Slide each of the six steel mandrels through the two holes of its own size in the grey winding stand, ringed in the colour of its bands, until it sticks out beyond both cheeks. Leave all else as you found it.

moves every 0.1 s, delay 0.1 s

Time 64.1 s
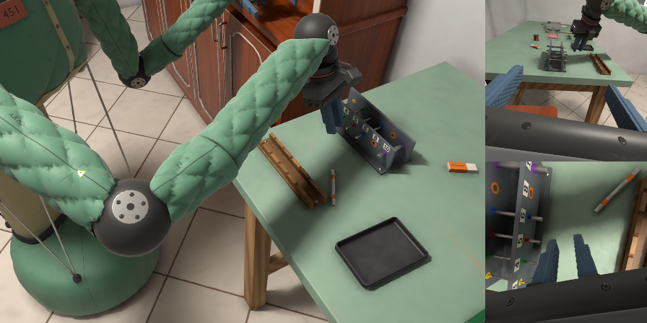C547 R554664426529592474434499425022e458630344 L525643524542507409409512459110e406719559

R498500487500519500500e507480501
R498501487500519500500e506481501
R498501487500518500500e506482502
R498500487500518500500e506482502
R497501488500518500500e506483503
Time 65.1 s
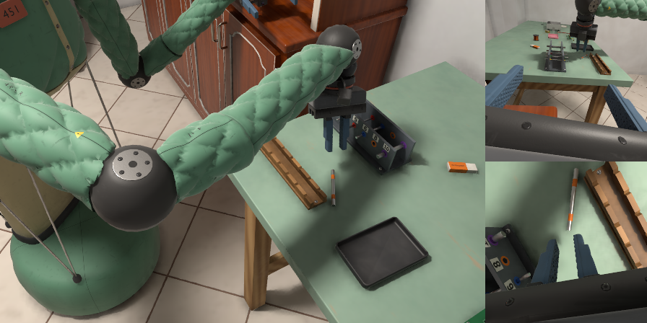C547 R553667413506592461401499483022e463610343 L525643524542507409409512459110e406719559

R497503491500517499500e505489506
R498504491500515500500e504495506
R498506492500511500500
R499507494500506500500
R498506496
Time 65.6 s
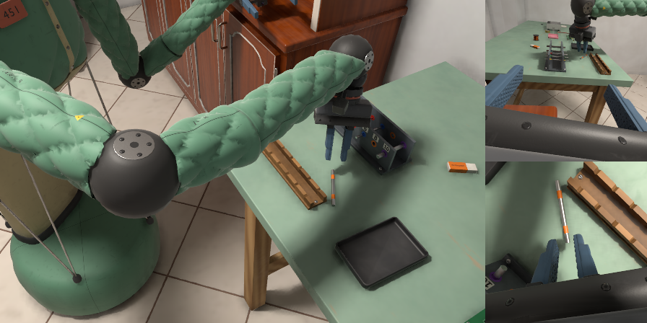C547 R552670409496592460401500511022e464605343 L525643524542507409409512459110e406719559

R498503498
hold
hold
R499504499
R499509498
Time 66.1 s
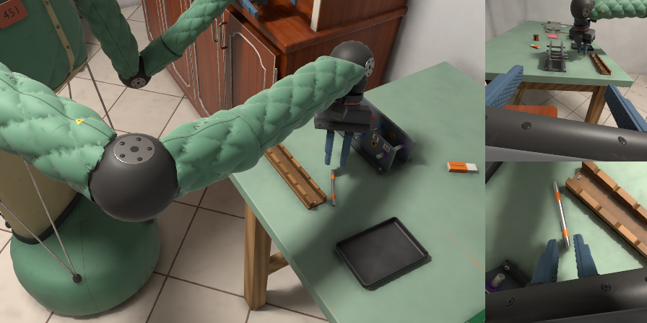C547 R552672408495592460401500513022e464606343 L525643525542507409409512459110e406719559

R498513498
R498512498
R499509498
R499504498
R499502499
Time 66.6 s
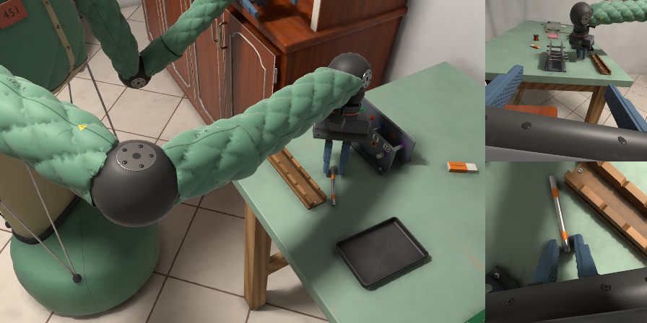C547 R552678407495592460401500513022e463609343 L525643524542507409409512459110e406719559

hold
R499500500
hold
hold
R499498499500500500478
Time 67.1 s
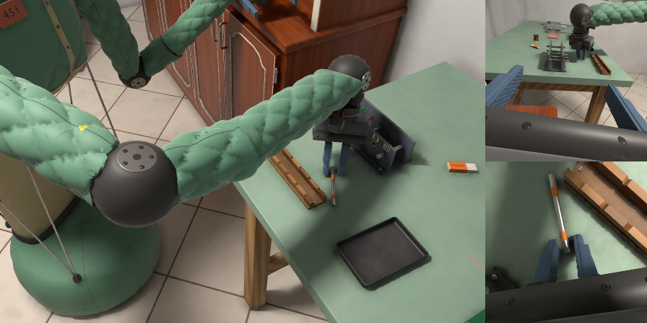C547 R552679407495592460401500512022e463610343 L525643524542507409409512459110e406719559

hold
hold
hold
hold
hold
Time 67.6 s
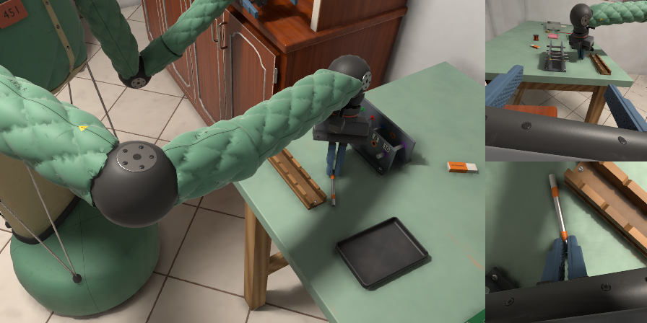C547 R552679407495592460401500512006e463610343 L525643524542507409409512459110e406719559

R498491500
R498483499500499500500
R498476498500496500500
R497476497500492500500
R497482498500487500500
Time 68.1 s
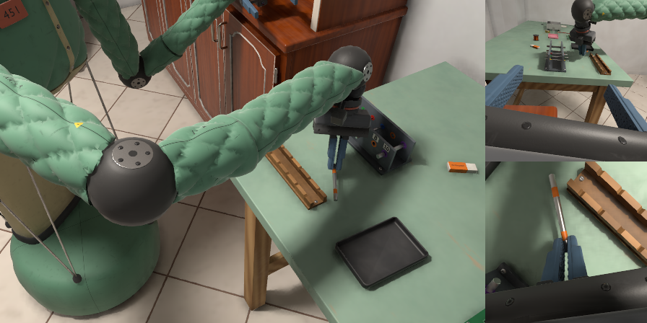C547 R552672406496592460400500508006e463607342 L525643524542507409409512459110e406719559

R498491498500484500500
R499495498500482500500
R500495498500481500500
R500495499500481500500
R499496500500482500500
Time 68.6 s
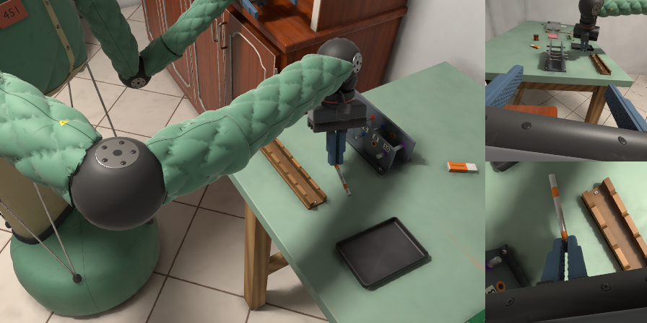C547 R552669406508591460402500478006e461602337 L525643524542507409409512459110e406719559

R499496499500482499500
R499496499501482499500
R500496499501481500500
R499497500500481500500
R499497500500481500500
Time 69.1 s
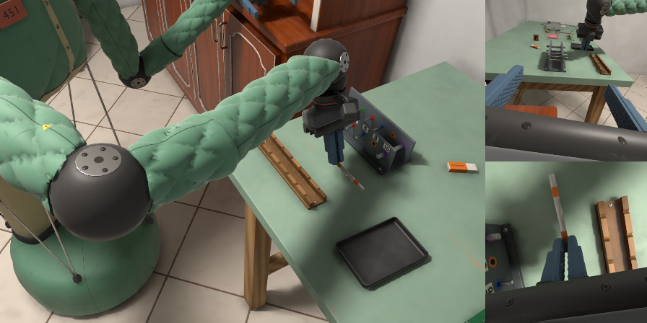C547 R552668405521592466415500447006e457599331 L525643524542507409409512459110e406719559

R499498500500482500500e496496494
R499498499500482500500
R499497500500482499500
R499497500501482499500
R499497500500482500500
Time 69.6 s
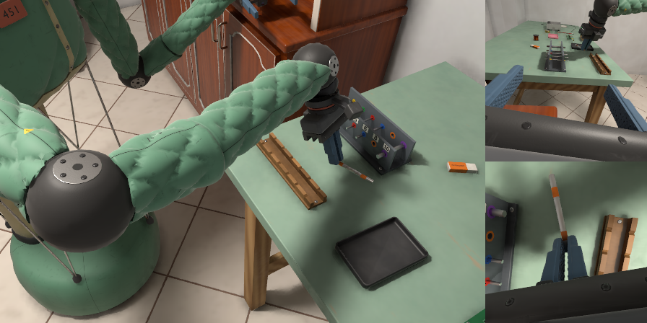C547 R552667406532591475437500422006e453596326 L525643524542507409409512459110e406719559

R499498500500482500500
R499498501500481500500
R499498501500481500500
R499498500500482500500
R499498500501482500500e494500493
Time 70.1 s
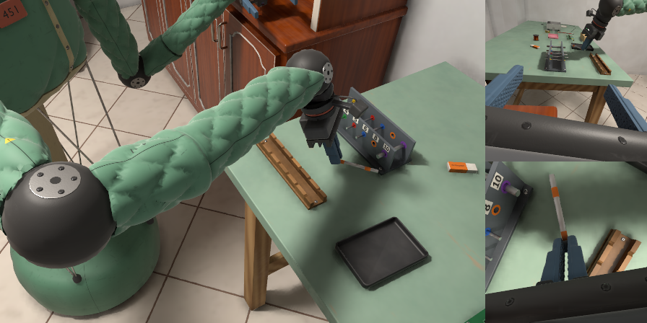C547 R552667406538592486467499406006e449596321 L525643524542507409409512459110e406719559

R498498501501482499500
R498498501500481499500
R498499501500481500500
R499499501500482500500
R499499501500482500500
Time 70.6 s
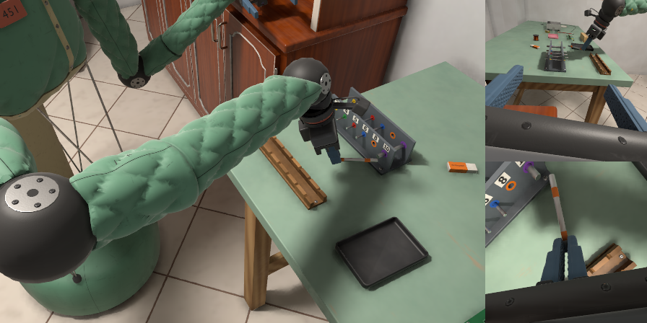C547 R552667407540592500500500400006e445595316 L525643524542507409409512459110e406719559

R498499501501481500500
R498498500501481500500e496503496
R498499500500482499500
R499499501500482499500
R499500502500483500500
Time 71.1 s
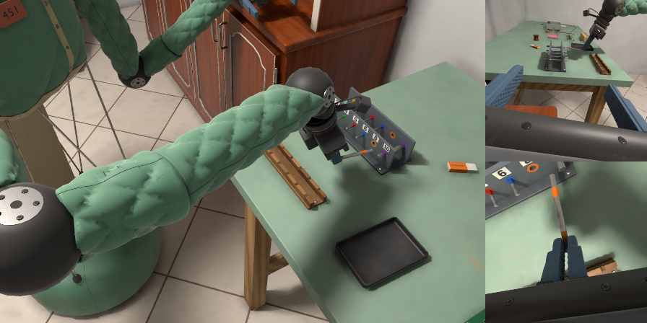C547 R552667407538591513533500406006e442595313 L525643524542507409409512459110e406719559

R501500501500486500500
R504501503500492500500
R507502505
R507502504
R504500503
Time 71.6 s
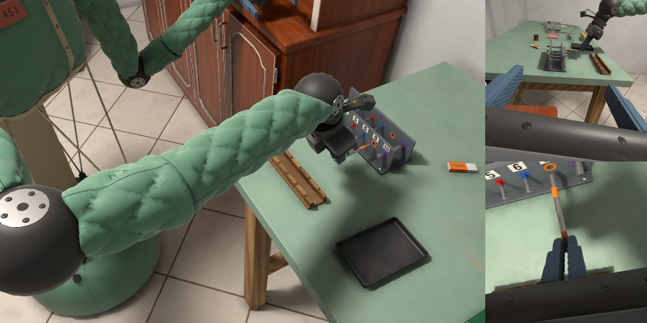C547 R555669409535592519548500412006e443597314 L525643524542507409409512459110e406719559

R501499501
hold
hold
hold
R500498500
R501499501
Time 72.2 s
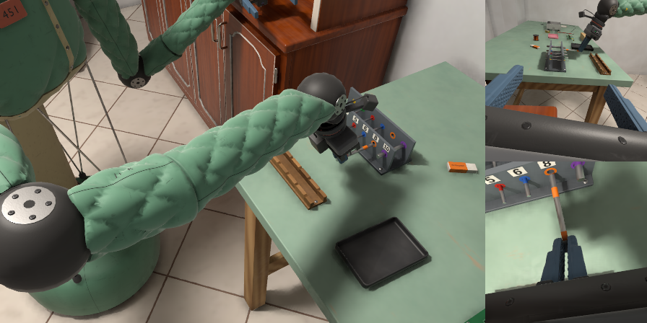C547 R556669410535592519548500412006e444598315 L525643524542507409409512459110e406719559

R501499501
R501499501e505499505
R502498501e505500505 Le504501496
R502497502
hold
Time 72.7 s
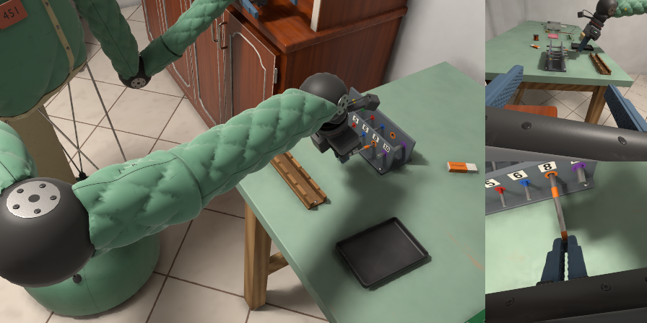C547 R557669410535592519548500412006e445597316 L525643524542507409409512459110e407720558

hold
R502498501
hold
R501498501
R499498500
R497498499
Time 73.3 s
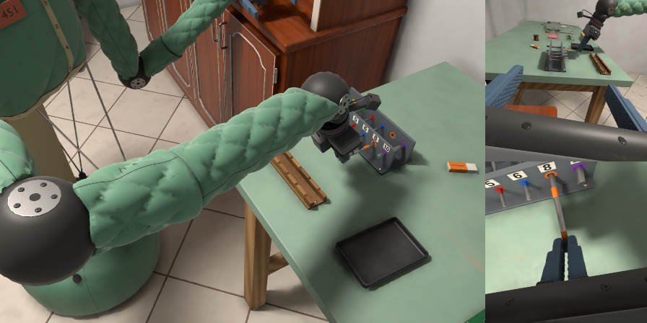C547 R557669410534592519548500412006e445597317 L525643525542507409409512459110e407719558

R496497498
hold
R498497499
hold
R501498500
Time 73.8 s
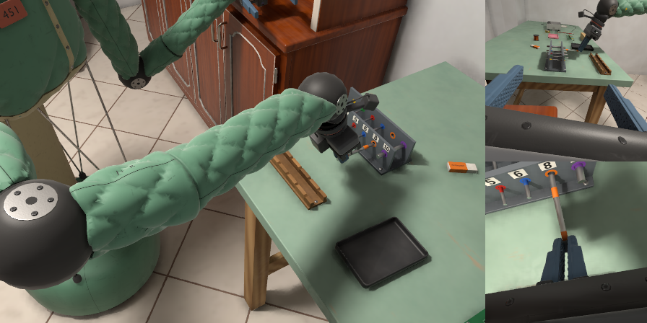C547 R556669410535592519548500412006e444597316 L525643525542507409409512459110e407719558

R502498501
R502498502
R501498502
hold
hold
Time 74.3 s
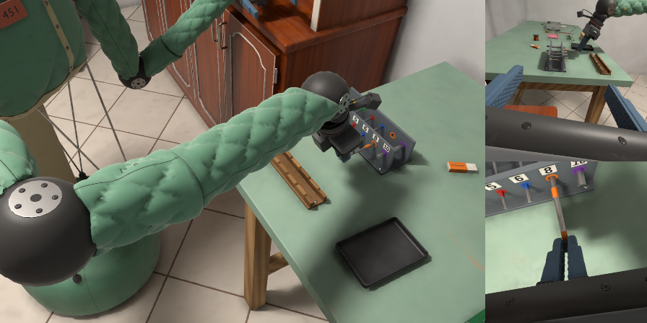C547 R557669411535592519548500412006e445597317 L525643524542507409409512459110e407719558

R499498499
hold
R500498500
R502499502
R505499503
R509499506
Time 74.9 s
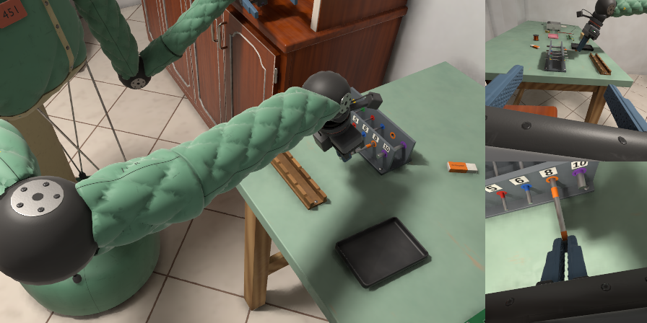C547 R558669411535592519548500412006e446597317 L525643524542507409409512459110e407719558

R513498507
R514498509
R514498508
R512498507
R510498506
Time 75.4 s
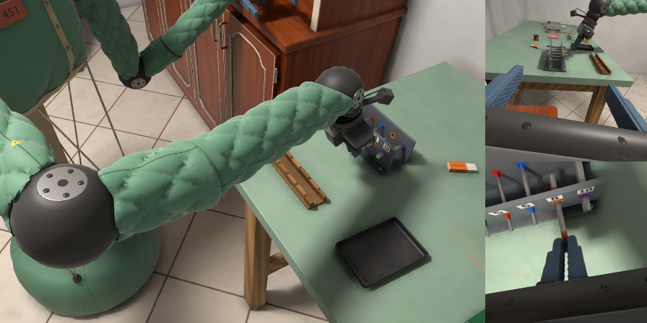C547 R565669415535592519548500412006e451598323 L525643524542507409409512459110e407719558

R507498504
R505499503
R504498502
R503498502
hold
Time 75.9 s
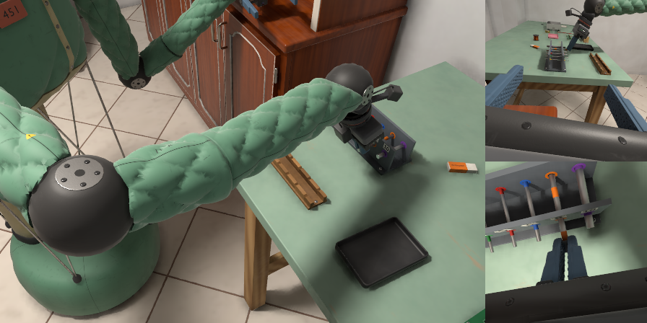C547 R569669417535592519548500412006e453598326 L525643525542507409409512459110e407719558

hold
hold
R503498502
R507498504
R507498505
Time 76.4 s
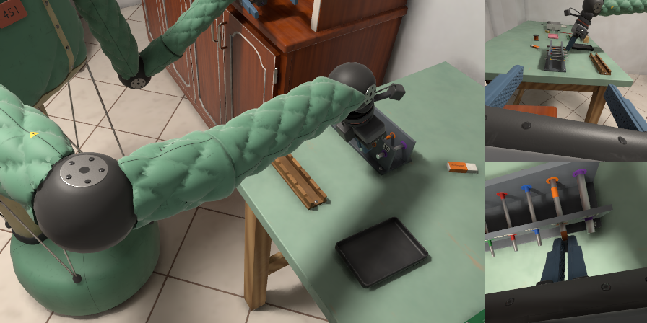C547 R571669418535592519548500412006e454599327 L525643524542507409409512459110e407719558

R505498503
R503498502
R501498501500500500514
hold
R500498500
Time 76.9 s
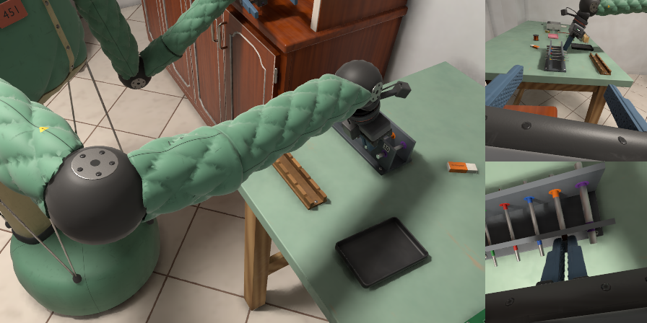C547 R573669419535592519548500412006e456599330 L525643524542507409409512459110e407719558

hold
hold
hold
R495491498
R491482496
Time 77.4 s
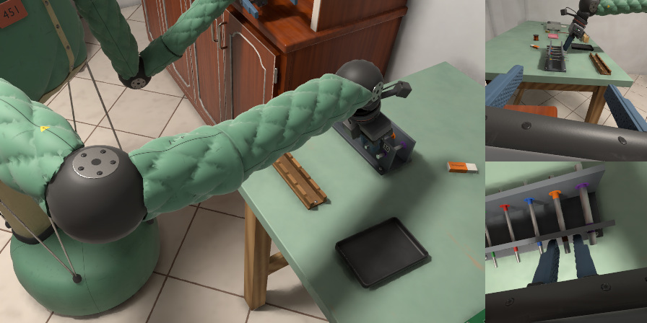C547 R574669420535592519548500412020e457599331 L525643525542507409409512459110e407719558

R485471491e493487489
R478463487500500500540e486481481
R471459483500500500540e483479477
R466459481500500500540
R466462481500500500540
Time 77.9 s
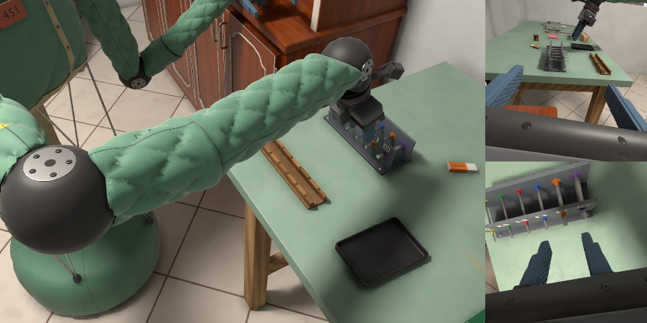C547 R563652414536591519548499412052e450590322 L525643524542507409409512459110e407719558

R470465483501500501540
R478473488501500501529
R486482492
R493491496
hold
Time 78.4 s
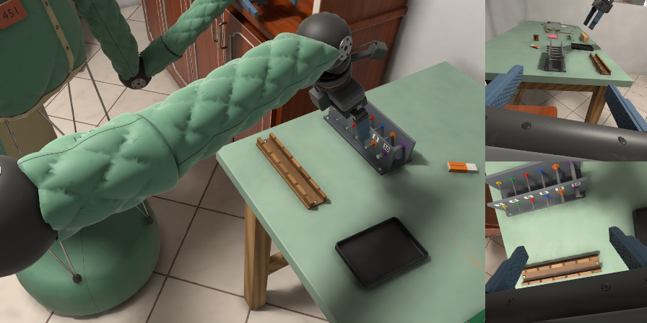C547 R552639408536591519548500412110e440583311 L525643524542507409409512459110e407720558

hold
hold
hold
hold
hold
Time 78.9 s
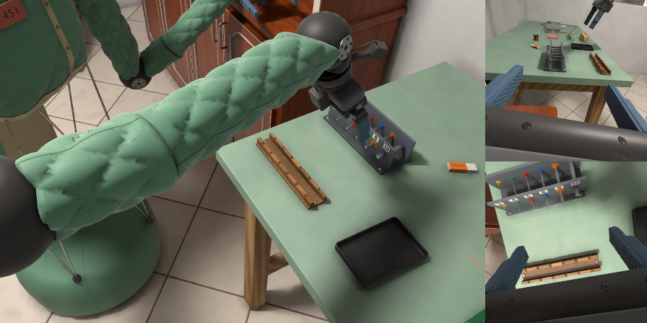C547 R552639407535592519548500412110e439582311 L525643524542507409409512459110e407720558

hold
hold
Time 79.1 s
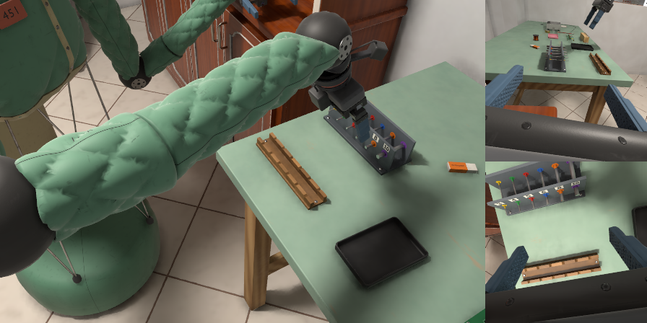C547 R552639407535592519548500412110e439582311 L525643524542507409409512459110e407720558

hold
R498498500
done
